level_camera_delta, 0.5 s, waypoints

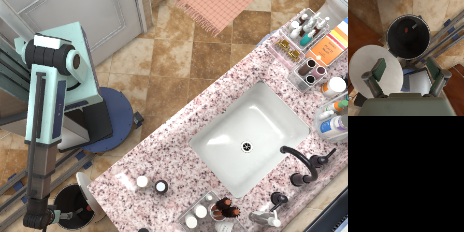R -546 1360 -115, 0 100 -1, -100 0 8, 96. Camera 1922, 0 97 26, 100 0 0

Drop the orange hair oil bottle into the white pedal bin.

R500494500500500500501
